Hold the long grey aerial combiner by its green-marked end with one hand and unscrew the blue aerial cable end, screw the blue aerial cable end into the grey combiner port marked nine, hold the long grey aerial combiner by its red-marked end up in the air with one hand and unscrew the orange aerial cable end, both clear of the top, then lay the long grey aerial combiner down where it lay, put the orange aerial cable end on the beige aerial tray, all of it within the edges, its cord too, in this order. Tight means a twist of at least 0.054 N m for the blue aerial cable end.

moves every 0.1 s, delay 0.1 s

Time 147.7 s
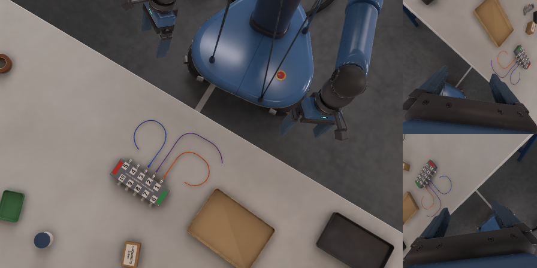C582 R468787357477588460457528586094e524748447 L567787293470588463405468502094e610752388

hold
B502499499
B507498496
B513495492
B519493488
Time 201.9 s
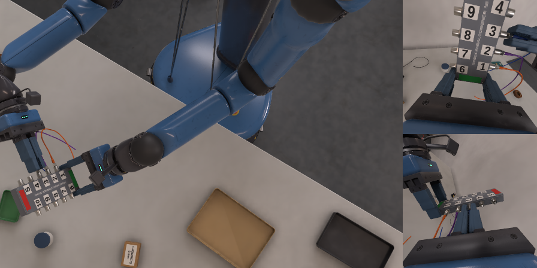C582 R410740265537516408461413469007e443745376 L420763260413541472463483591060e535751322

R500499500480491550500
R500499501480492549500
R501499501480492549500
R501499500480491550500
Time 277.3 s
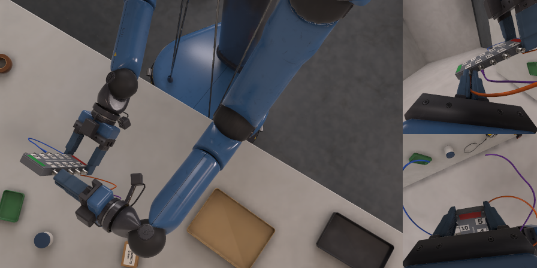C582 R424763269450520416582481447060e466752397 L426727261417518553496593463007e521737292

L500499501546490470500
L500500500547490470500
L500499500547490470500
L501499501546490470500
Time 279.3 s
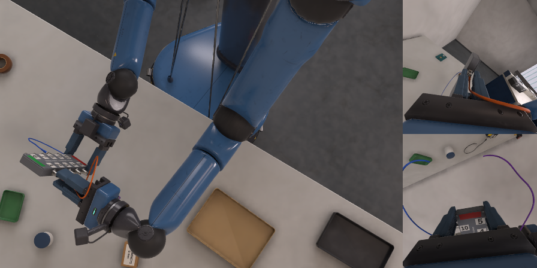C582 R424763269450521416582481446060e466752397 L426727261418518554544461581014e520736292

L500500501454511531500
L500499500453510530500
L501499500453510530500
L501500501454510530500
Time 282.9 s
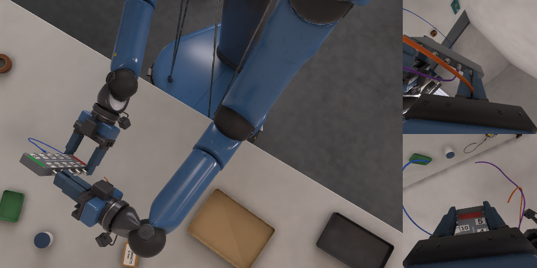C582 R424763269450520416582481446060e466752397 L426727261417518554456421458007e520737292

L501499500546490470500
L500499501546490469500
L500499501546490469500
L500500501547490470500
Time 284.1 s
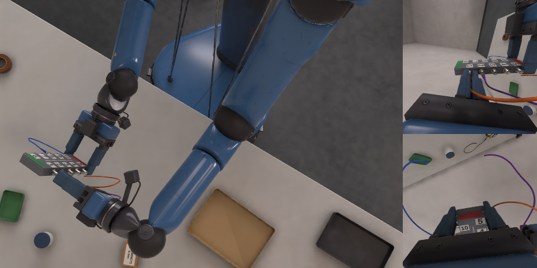C582 R424763269450520416582481446060e466752397 L426727261418519554521598498007e520737292

L501500501546490470500
L500499500546490470500
L500499500546490470500
L500499501547490470500
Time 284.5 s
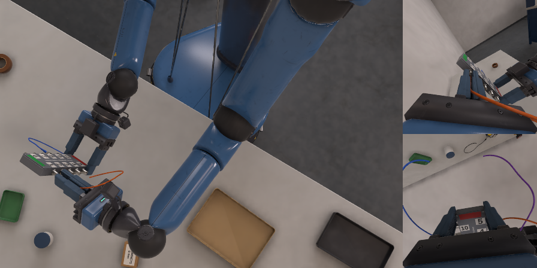C582 R424763269450520416582481446060e466752397 L426728261418518554554556563007e520736292

L501499501547490469500
L501499501546490469500
L500499501546490470500
L500499500546489470500
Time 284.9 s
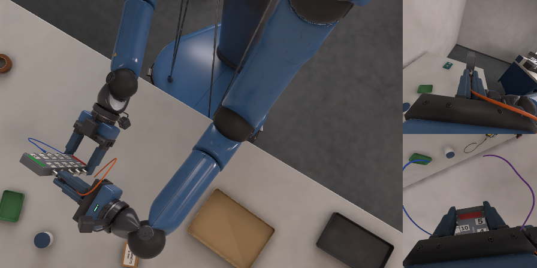C582 R424763269450520416582481446060e466752397 L426727261418518554549474583007e520736292

L500499500543490472510
L500499500527494483507
L500499501509498494500
hold
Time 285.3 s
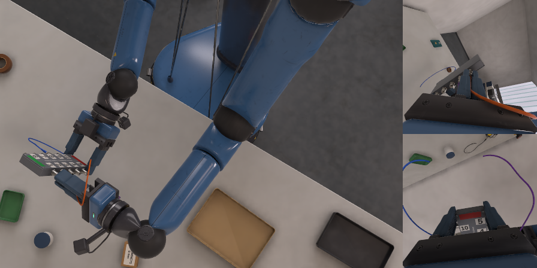C582 R424763269450521416582481446060e466752397 L426727261418518554519420556007e520737292

hold
L501500500
L501500500497501503500
L501500500480505513500
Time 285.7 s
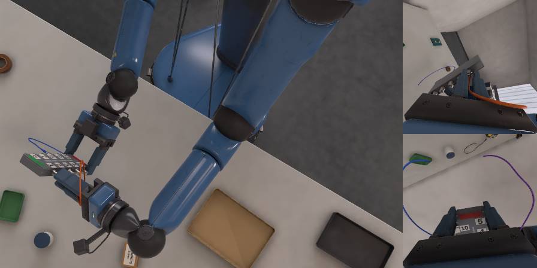C582 R424763269450521416582481446060e466752397 L426727261418518554517417554014e520737292

L500500501462508524500
L500499501455510530500
L501499501454510531500
L501499500454510530500
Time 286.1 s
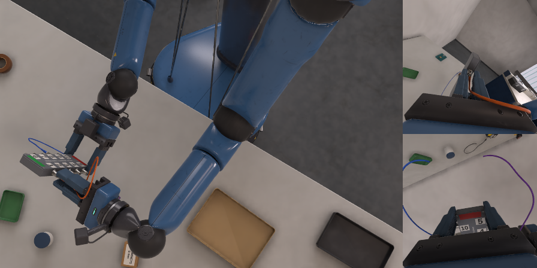C582 R424763269450521416582481446060e466752397 L426727261418518554544461581014e520736292

L500500500454510530500
L500500500453510531500
L500500501453510531500
L500499501454510530500
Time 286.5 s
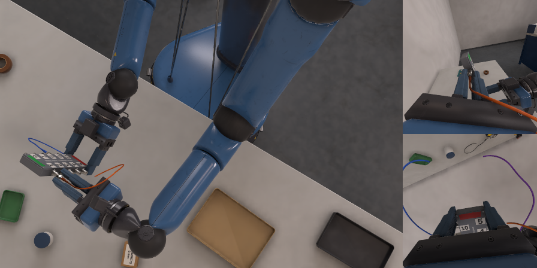C582 R424763269450521416582481446060e466752397 L426727261418518554556544571014e521737292

L500499501454511530500
L501499500453511530500
L501500500453510530500
L500500500454510530500
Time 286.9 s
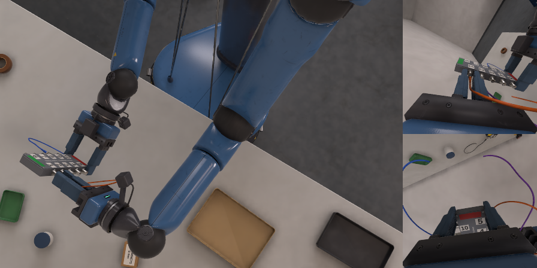C582 R424763269450521416582481446060e466752397 L426727261418518554528596509014e520736292

L500499501454510530500
L500499501454510531500
L501500501454510531500
L501499500453510530500
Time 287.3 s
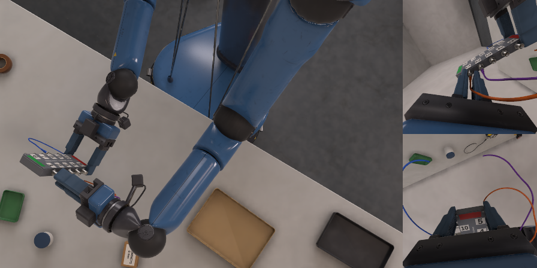C582 R424763269450521416582481446060e466752397 L426727261417518553480579442014e521737292

L500499500453510530500
L500499500454510530500
L500500501454510530500
L500500501453510530500
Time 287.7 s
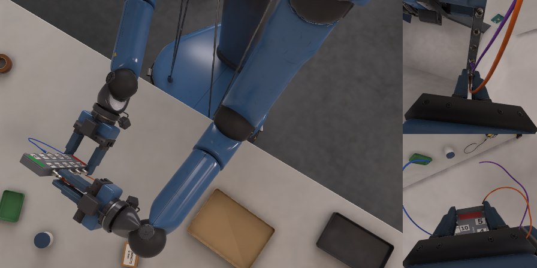C582 R424763269450521416582481446060e466752397 L426727261417518553447506416014e521737292

L501499501453511531500
L501499500454511530500
L500500500457509528486
L500500500473505518500
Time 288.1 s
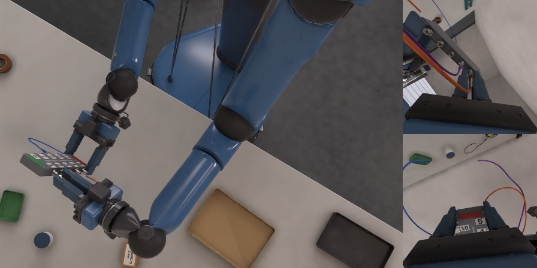C582 R424763269450521416582481446060e466752397 L426727261418518554451429450014e520736292

L501499501491502506500
L501499501
hold
hold
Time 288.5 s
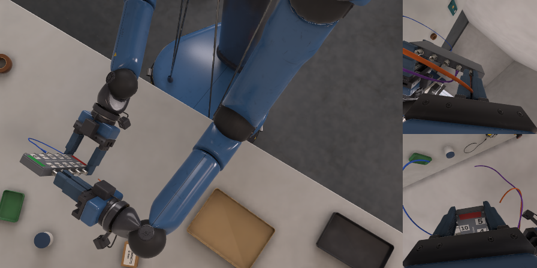C582 R424763269450520416582481447060e466752397 L426727261418518554462412471007e521737292

hold
hold
hold
hold
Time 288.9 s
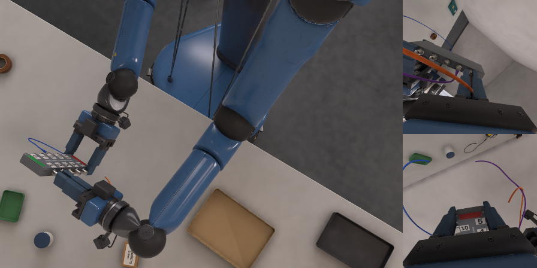C582 R424763269450520416582481447060e466752397 L426727261418518554462412471007e521737292

hold
hold
hold
hold
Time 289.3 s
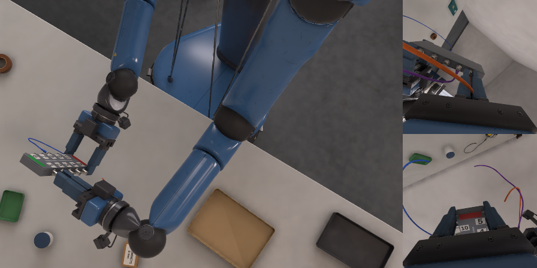C582 R424763269450520416582481447060e466752397 L426727261418518554462412471007e521737292

hold
hold
hold
hold
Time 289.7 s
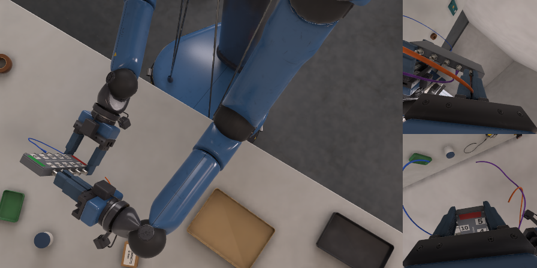C582 R424763269450520416582481447060e466752397 L426727261418518554462412471007e521737292

L500499500519496488500
L500499500538492475500
L500499500543490472500
L501499501543490472500
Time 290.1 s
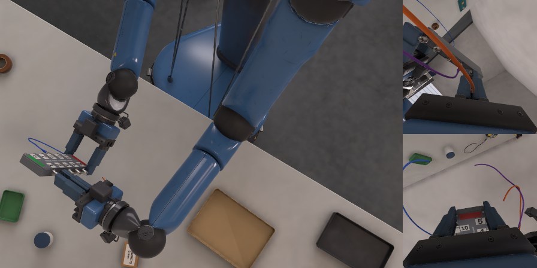C582 R424763269450521416582481446060e466752397 L426727261418518554453426452007e520737292

L501499501544491472500
L501500500544491471500
L500500500544491471500
L500499500544490471500
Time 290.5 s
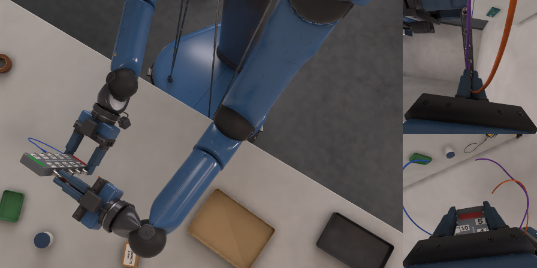C582 R424763269450520416582482446060e466752397 L426727261417518554447507416007e521737292

L501499501543490471500
L501499501544490472500
R500499501500500500500 L501500501544491472500
L500500500544491471500
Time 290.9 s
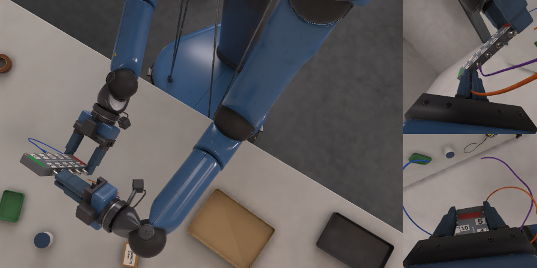C582 R424763269450520416583481447060e466752397 L426727261417518553478577440007e521737292

L500499500544491471500
L501499501543490472500
L501499501544490471500
L501500501544490471500
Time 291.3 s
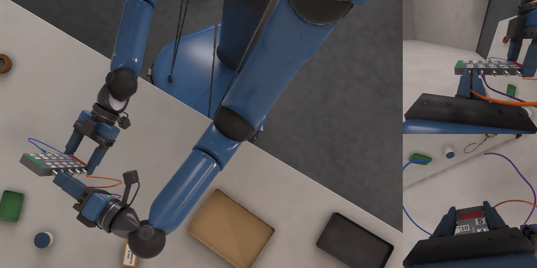C582 R424763269450520416583481447060e466752397 L426727261418518553523597502007e520737292

L501499500544491472500
L501499500544491472500
L500499500544490471500
L500499501543490471500
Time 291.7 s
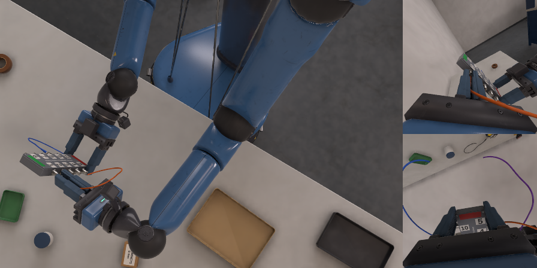C582 R424763269450520416583482447060e466752397 L426727261418518554554555564007e520736292

L501499501544490471500
L501500501541491474500
L501499500525495484500
L502499499
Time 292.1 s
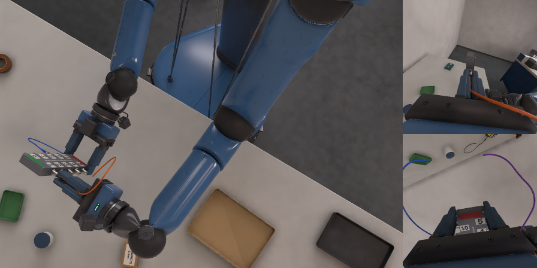C582 R424763269450520416582481447060e466752397 L426727261418518554552488584007e521737292

L502499499501500499500
L502499499
hold
hold
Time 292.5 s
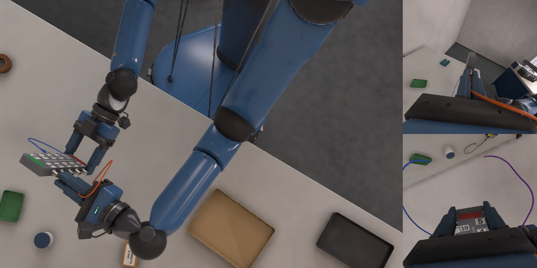C582 R424763269450521416582481447060e466752397 L427727261418518554548471583007e521736291

hold
hold
hold
hold
